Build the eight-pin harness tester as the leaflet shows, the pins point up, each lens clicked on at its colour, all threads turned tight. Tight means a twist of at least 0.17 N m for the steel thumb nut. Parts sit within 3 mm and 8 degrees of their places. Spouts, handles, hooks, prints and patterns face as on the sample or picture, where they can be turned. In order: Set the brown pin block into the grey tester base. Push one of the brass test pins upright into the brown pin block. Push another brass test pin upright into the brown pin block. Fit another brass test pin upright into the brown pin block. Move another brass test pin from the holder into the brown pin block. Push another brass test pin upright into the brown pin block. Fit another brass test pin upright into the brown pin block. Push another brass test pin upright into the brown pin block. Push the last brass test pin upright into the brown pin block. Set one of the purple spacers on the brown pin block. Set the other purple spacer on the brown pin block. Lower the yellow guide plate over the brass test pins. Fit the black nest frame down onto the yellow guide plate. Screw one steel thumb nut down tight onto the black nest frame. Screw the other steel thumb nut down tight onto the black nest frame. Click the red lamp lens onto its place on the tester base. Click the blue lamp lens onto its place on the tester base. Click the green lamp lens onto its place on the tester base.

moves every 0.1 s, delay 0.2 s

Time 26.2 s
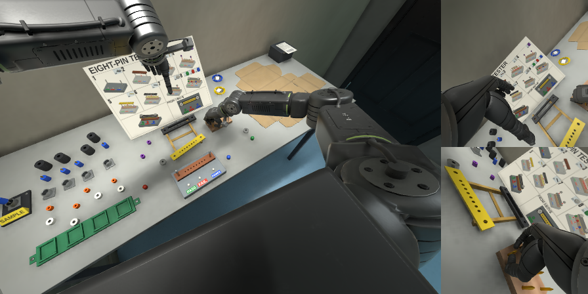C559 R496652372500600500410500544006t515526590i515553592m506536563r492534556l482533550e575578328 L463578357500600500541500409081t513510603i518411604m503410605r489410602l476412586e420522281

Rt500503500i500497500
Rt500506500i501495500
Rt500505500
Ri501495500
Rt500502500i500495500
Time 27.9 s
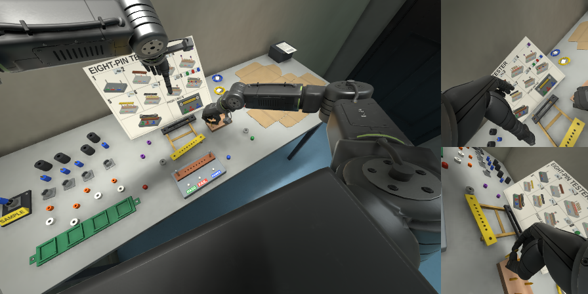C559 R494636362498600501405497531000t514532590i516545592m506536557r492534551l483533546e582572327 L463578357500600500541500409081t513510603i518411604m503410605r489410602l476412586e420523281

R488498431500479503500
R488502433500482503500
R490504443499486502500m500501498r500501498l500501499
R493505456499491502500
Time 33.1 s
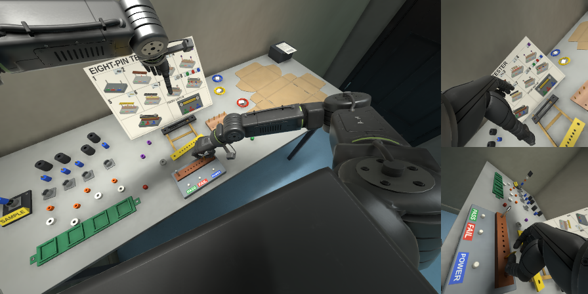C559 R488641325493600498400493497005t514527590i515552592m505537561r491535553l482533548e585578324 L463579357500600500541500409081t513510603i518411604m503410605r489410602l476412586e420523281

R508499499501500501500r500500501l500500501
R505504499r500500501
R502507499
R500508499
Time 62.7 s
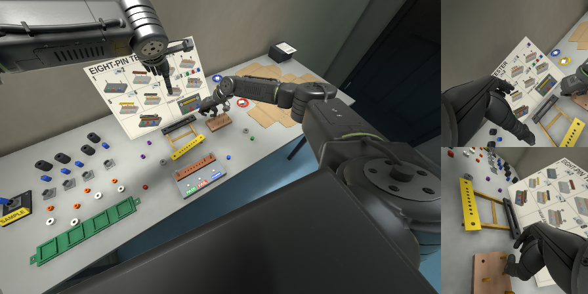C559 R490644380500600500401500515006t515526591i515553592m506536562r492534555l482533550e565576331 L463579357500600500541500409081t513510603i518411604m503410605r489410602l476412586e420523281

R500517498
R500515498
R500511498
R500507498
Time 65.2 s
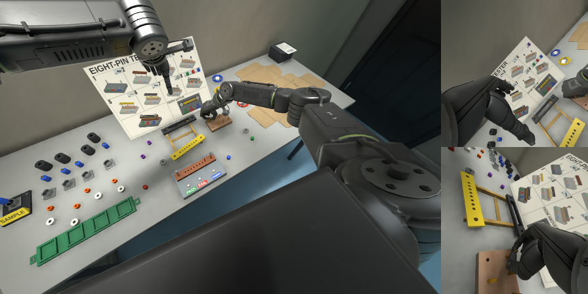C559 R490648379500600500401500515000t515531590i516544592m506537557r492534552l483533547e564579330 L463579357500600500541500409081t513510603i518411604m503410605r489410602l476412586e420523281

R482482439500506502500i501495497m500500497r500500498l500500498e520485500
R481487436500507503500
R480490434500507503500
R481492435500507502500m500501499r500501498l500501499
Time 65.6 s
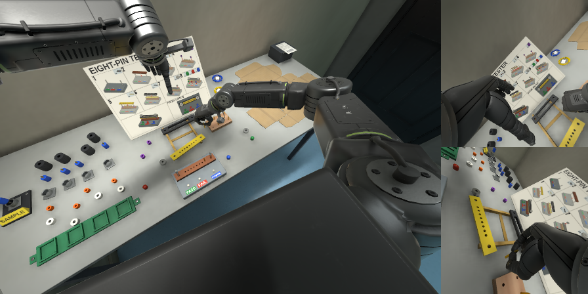C559 R485641362498600501402498521000t515531590i516544592m506537554r492534550l482533545e572573331 L463578357500600500541500409081t513510603i518411604m503410605r489410602l476412586e420523281

R480492435500508502500
R481493436500508503500
R480493437500508503500
R481494438500507503500
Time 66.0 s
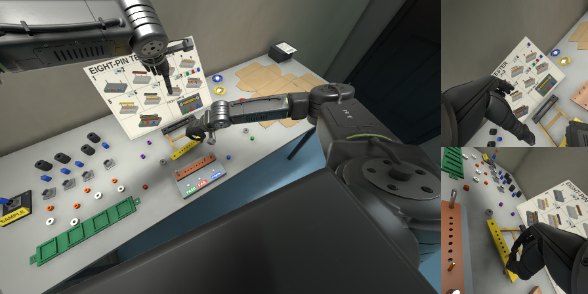C559 R479638340496600502405496530000t515531590i516544592m506537553r492535548l482534544e575576329 L463578357500600500541500409081t513510603i518411604m503410605r489410602l476412586e420523281

R482494441501506502500
R485496451501504502500
R489497462500503501500
R493499477
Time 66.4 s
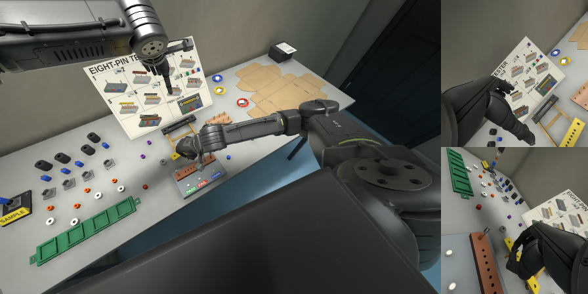C559 R472636320493600503408492537000t515531590i516544592m506538553r492535548l482534544e572585326 L463578357500600500541500409081t513510603i518411604m503410605r489410602l476412586e420523281

R497499489
hold
hold
hold
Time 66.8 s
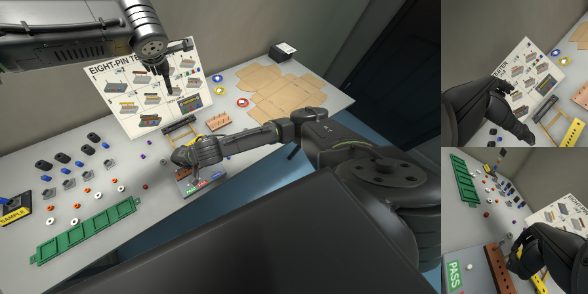C559 R470636312492600503408492539000t515531590i516544592m506538553r492535548l482534544e567590324 L463578357500600500541500409081t513510603i518411604m503410605r489410602l476412586e420523281

hold
hold
R500500500
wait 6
R501506496501500500500e500501500
R502512493502500500500t500504498i501494496r500501499l500501499
R502515494
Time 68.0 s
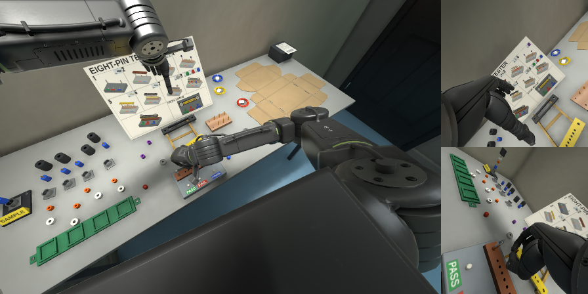C559 R470636313492600503408492539000t515531590i516544592m506538553r492535548l482534544e568590324 L463578357500600500541500409081t513510603i518411604m503410605r489410602l476412586e420523281

R501514496
R500511500
R499508501
R498505502
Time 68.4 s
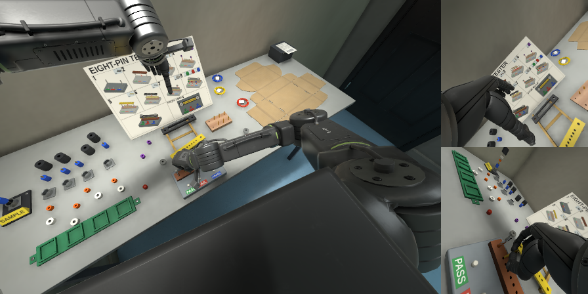C559 R471640311492600505408491539000t514531590i517543591m506538553r492536547l482535543e568592323 L463578357500600500541500409081t513510603i518411604m503410605r489410602l476412586e420523281

R498503501
hold
R499501500
hold
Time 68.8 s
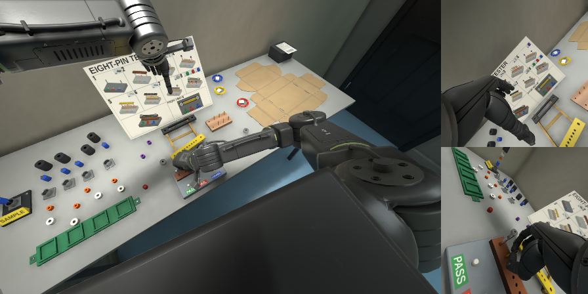C559 R470643312492600505408491539000t514530590i517543591m506538553r492536547l482535543e567593322 L463578357500600500541500409081t513510603i518411604m503410605r489410602l476412586e420523281

R500501499
R500501499
hold
hold
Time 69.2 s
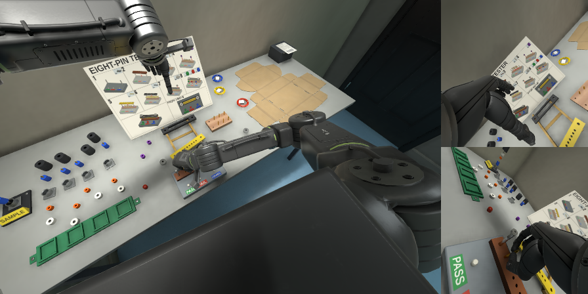C559 R470643313492600505408491539000t514530590i517543591m506538553r492536547l482535543e567593322 L463578357500600500541500409081t513510603i518411604m503410605r489410602l476412586e420523281

R500503499
R500505499
R500505498t502504499i500495497r499501500
hold
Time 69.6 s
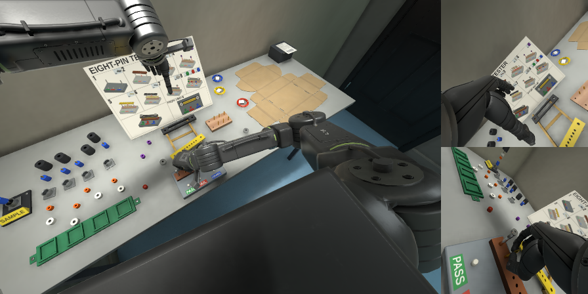C559 R470643313492600505408491539000t514530590i517543591m506538553r492536547l482535543e567593322 L463578357500600500541500409081t513510603i518411604m503410605r489410602l476412586e420523281

hold
hold
hold
hold
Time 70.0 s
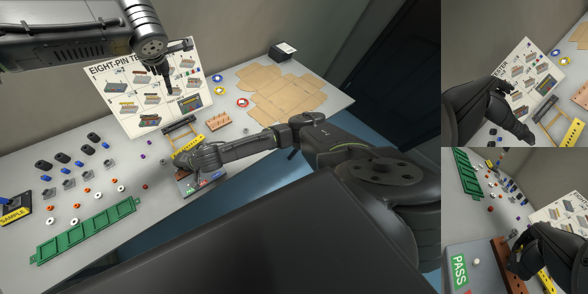C559 R470644312492600505408491539000t515530590i516543591m506538553r491536547l482535543e567593322 L463578357500600500541500409081t513510603i518411604m503410605r489410602l476412586e420523281

hold
Rt501502500i501498499
Rt500500499i500499500
Rt500499500i500501500
R500502499t500498500i500502500
Rt500497501i499503500
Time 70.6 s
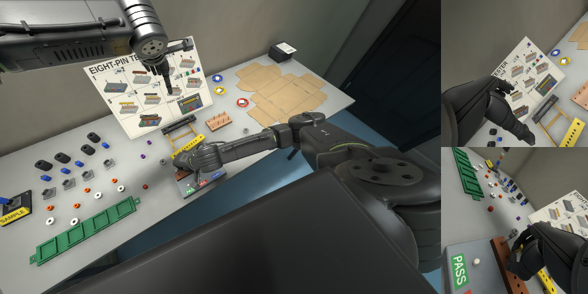C559 R470644312492600505408491539000t515530590i516543591m506538553r491536547l482535543e567593322 L463578357500600500541500409081t513510603i518411604m503410605r489410602l476412586e420523281

Rt500496500i499503500
Ri499505500m500500501r500499501l500500501
Rt500499500i499506500m500499505r500500503l501498502
Rt500501501i499505501m500500505r500499504l500498504
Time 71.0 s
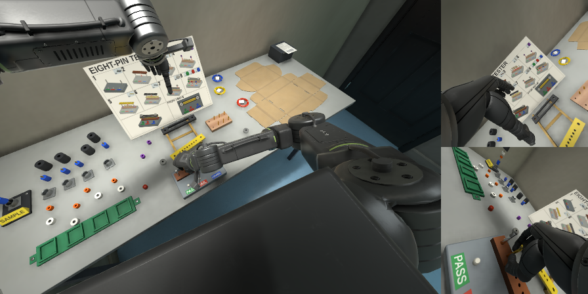C559 R470645312492600505408491539003t515526590i516547591m506538553r491536547l482535543e567594321 L463578357500600500541500409081t513510603i518411604m503410605r489410602l476412586e420523281

Rm499500505r501497504l500499503
R500495499m499500505r500498504l500500502
R500486499r500499504l501500501
R503481498m500500502l500500501
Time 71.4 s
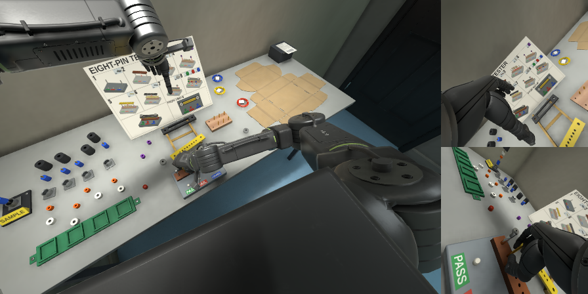C559 R470644312492600505408491539005t514527591i515552592m505537558r492534552l482533546e567594321 L463578357500600500541500409081t513510603i518411604m503410605r489410602l476412586e420523281

R508482497m500500502l500500501
R511489496499500500500r500500501l500500501
R511496496m500500501l500500501
R507502497l500500501
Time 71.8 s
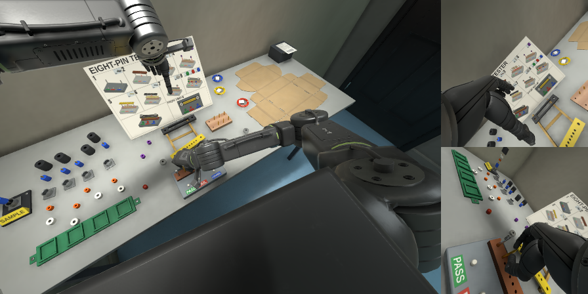C559 R472639312492600505408491539005t515527591i515553592m505537562r491534555l482533548e568592322 L463578357500600500541500409081t513510603i518411604m503410605r489410602l476412586e420523281

R504506498l500500501
R501507499l501500501
R499508499l501500501
R498509499
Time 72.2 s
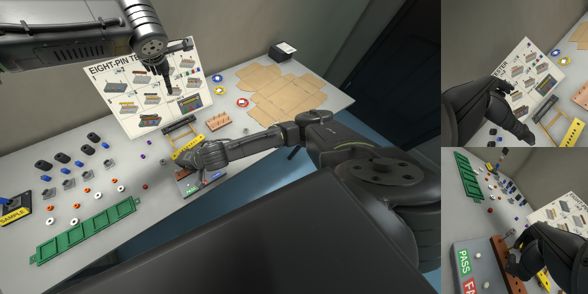C559 R474640311492600504408492539005t515527591i515553592m505537562r492534555l481533549e571591322 L463578357500600500541500409081t513510603i518411604m503410605r489410602l476412586e420523281

R498511498l500500501e496502500
R499510498e497501500
Re498500500
hold
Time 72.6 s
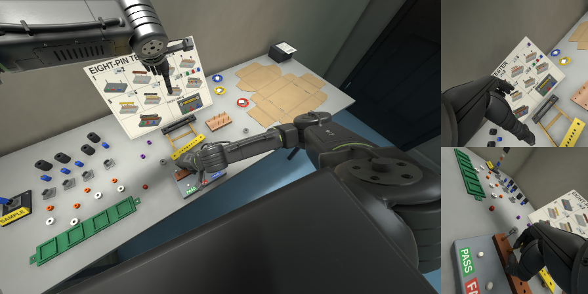C559 R473643311492600504408491539005t515527591i515553592m505537562r492534555l482533550e571592321 L463578357500600500541500409081t513510603i518411604m503410605r489410602l476412586e420523281

hold
hold
R500489499
R500477501499500499500m500500501
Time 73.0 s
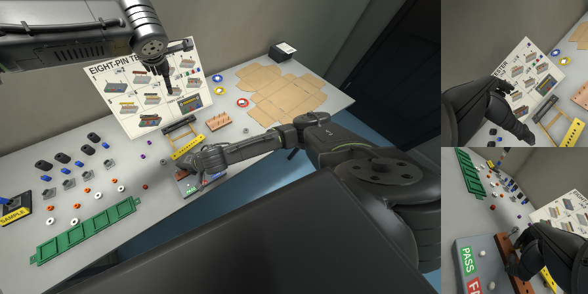C559 R473644311492600504408491539005t515527591i515553592m505537562r492534555l482533550e570593321 L463578357500600500541500409081t513510603i518411604m503410605r489410602l476412586e420523281

R502465512499500498500
R506461525498500496500
R509466539498500495500
R511476545498500495500
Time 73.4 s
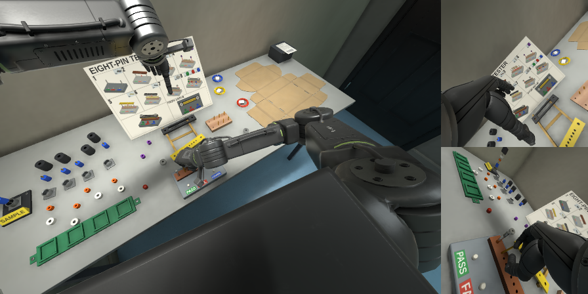C559 R474637313494600503408493539005t515527591i515553592m505536563r492534555l482533550e571590323 L463578357500600500541500409081t513510603i518411604m503410605r489410602l476412586e420523281

R509493538498500496500
R507507525
R503511511
hold
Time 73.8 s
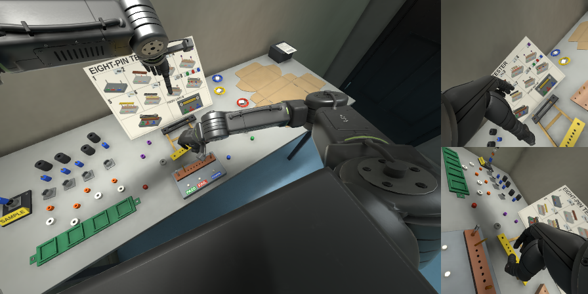C559 R477630327499600500408499539005t515527591i515553592m505536563r492534555l482533550e574580327 L463579357500600500541500409081t513510603i518411604m503410605r489410602l476412586e420523281

hold
hold
hold
hold
hold
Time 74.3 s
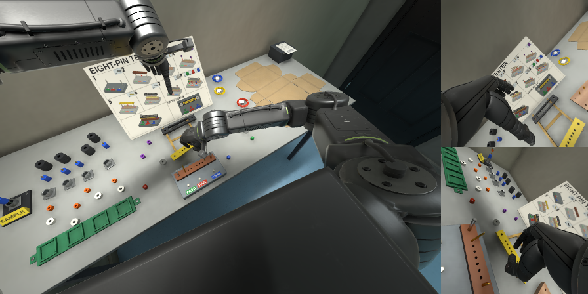C559 R478633329499600500408500539005t515527591i515553592m505536563r492534555l482533550e574580327 L463578357500600500541500409081t513510603i518411604m503410605r489410602l476412586e420523281

hold
R496495491
R492490481500500499500e490499504
R487488469
R484491462
R486500467
R490509477
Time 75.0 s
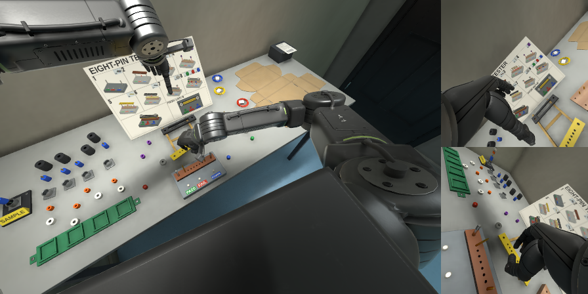C559 R476630324500600500408500539005t515527591i515553592m505536563r492534555l482533550e571580328 L463579357500600500541500409081t513510603i518411604m503410605r489410602l476412586e420523281

R496511488
hold
R500502498
hold
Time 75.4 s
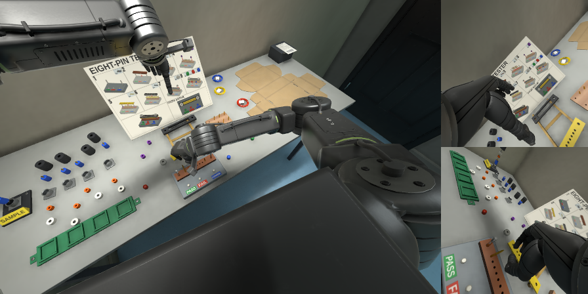C559 R472632315500600500408500539005t515527591i515553592m505536563r492534555l482533550e566585327 L463579357500600500541500409081t513510603i518411604m503410605r489410602l476412586e421523281

hold
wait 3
R497504499501500502500
R494509499502500504500
R492515499503500505500
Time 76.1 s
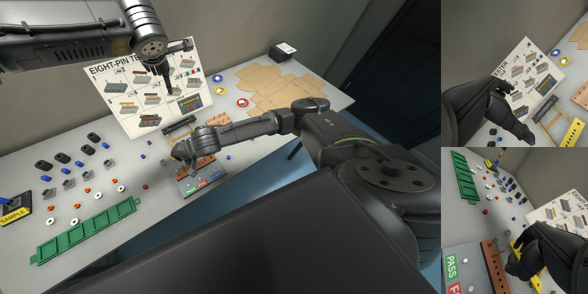C559 R472632315500600500408500539005t515527591i515553592m505536563r492534555l482533550e566585327 L463579357500600500541500409081t513510603i518411604m503410605r489410602l476412586e420523281

R491518499503500506500
R494519498
R497518498501500503500
R499516499
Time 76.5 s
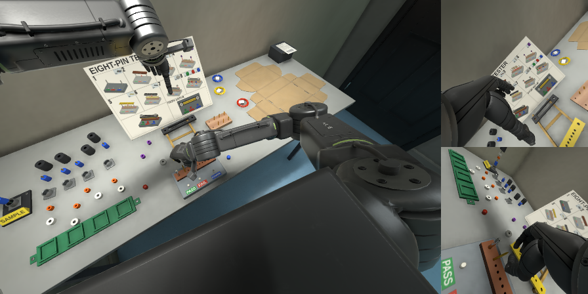C559 R470637315495600502408495539005t515527591i515553592m505536563r492534555l482533550e566588325 L463579357500600500541500409081t513510603i518411604m503410605r489410602l476412586e420523281

R500513499
R500508499
R500504499
hold
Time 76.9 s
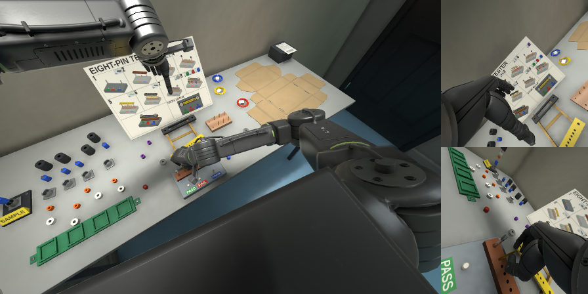C559 R469643315493600503408492539005t515527591i515553592m505536563r492534555l482533550e566592323 L463579357500600500541500409081t513510603i518411604m503410605r489410602l476412586e420523281

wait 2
R500500499t500502500i500497500
Rt500505500i501495500
Ri501495500
Rt500501500i501495500
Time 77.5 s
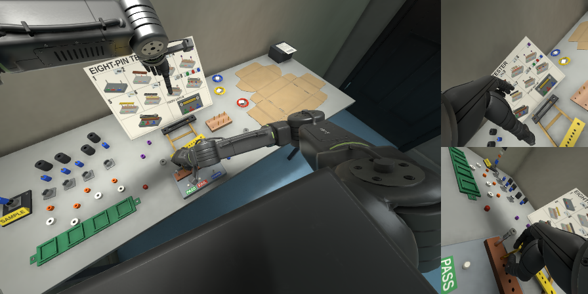C559 R469644315493600503408492539005t515527591i515552592m505536563r492534555l482533550e566592323 L463579357500600500541500409081t513510603i518411604m503410605r489410602l476412586e420523281

Rt500497500i500495500
Rt500500499i500499499m500500499
Rt500503498i500497498m500500498r500500499l500500499
Rt501505497i501498497m500500497r500500497l501500498
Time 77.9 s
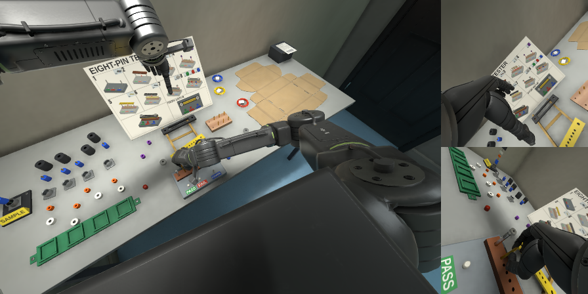C559 R469644315493600503408492539000t514529591i516547592m505536563r492534555l482533550e566592323 L463579357500600500541500409081t513510603i518411604m503410605r489410602l476412586e420523281

Rt501504498
R500499497t501505498i501496498m500500497l501500498
R501498496m500500497r500500498l500500498
R501498495r500500498
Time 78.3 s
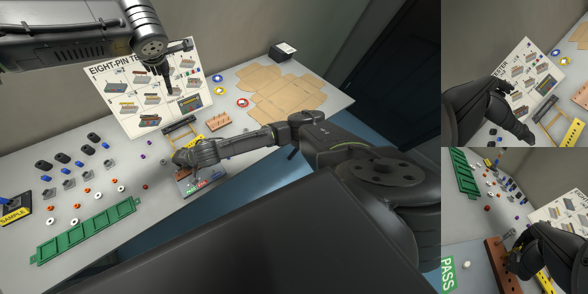C559 R469644315493600503408492539000t514530590i516546591m505537560r492534553l482533548e566592323 L463579357500600500541500409081t513510603i518411604m503410605r489410602l476412586e420523281

R502498495m500500497r500500498l500500498e500498502
R502499495r500500498
R502499495i500497499m500500497r500500498l501501498
R502499495t500505498r500501498
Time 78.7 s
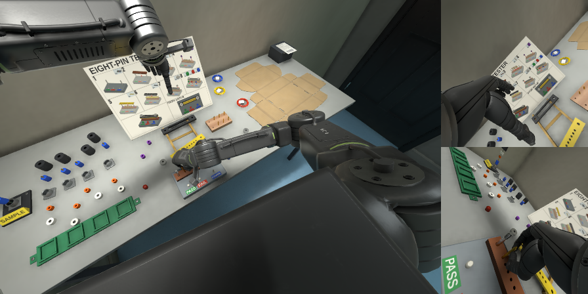C559 R469644314493600503408492539000t515531590i516544591m505537557r492533551l482533546e567592322 L463579357500600500541500409081t513510603i518411604m503410605r489410602l476412586e420523281

R502500495m500500498l500501498
R502500496t500502500m500501499
R501500497i500499500m500501500r500501500l500501500
Rm500500502l500500501
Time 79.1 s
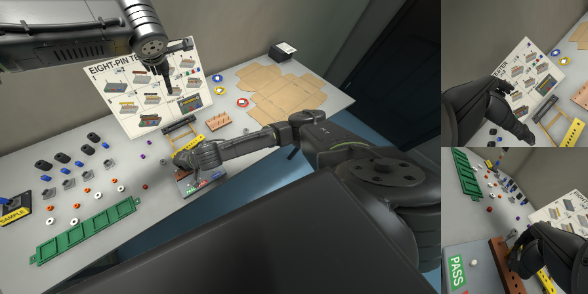C559 R470643313493600503408492539000t515533589i516543590m505537554r492534549l482534544e567592323 L463578357500600500541500409081t513510603i518411604m503410605r489410602l476412586e420523281

Rr500501501l500500502
Rm500500502
R500499499m500500502r500500501l500499501
R500495499
R501491498
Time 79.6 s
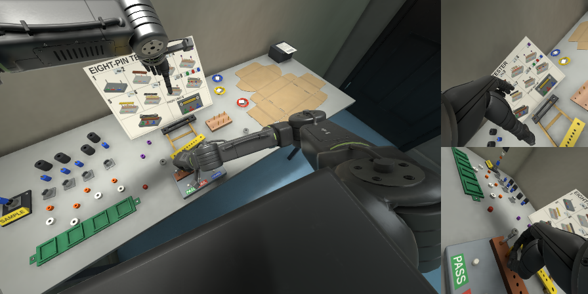C559 R470643312493600503408492539000t514533590i516543591m505537556r492535549l482534545e567592322 L463578357500600500541500409081t513510603i518411604m503410605r489410602l476412586e420523281

R501487498r500500501
R502485498t500502499i500498499
R502481501499500497500t501503499m500500499r499500500
R502478503498500495500i501497499r500500499l500501499
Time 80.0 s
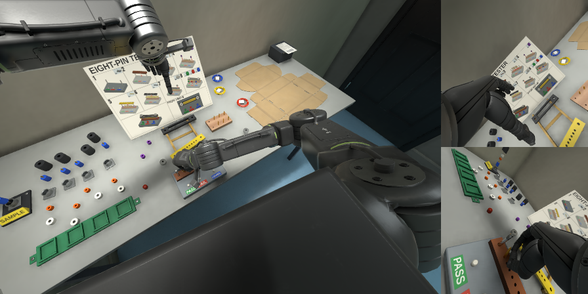C559 R470641312493600503408492539000t514533590i516543591m505537557r492535550l482534546e567591323 L463578357500600500541500409081t513510603i518411604m503410605r489410602l476412586e420523281

R501478505498500494500t501504498i501497498m500500498r500501498
R500481505498500495500i501496498m500500498l501501498
R500488502t500501500i500498500m500501498
R500494500499500498500m500501500l501500500
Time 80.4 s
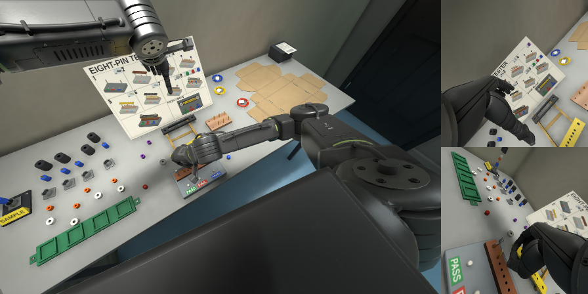C559 R471634313497600501408497539000t515534590i517543591m505537556r492535550l482534545e566588326 L463578357500600500541500409081t513510603i518411604m503410605r489410602l476412586e420523281

Ri500498499m500500502r500499501l500499501
Rt500502499l500499502
Rt500503499
R499500498502501500500t500502499m500500501r500500501
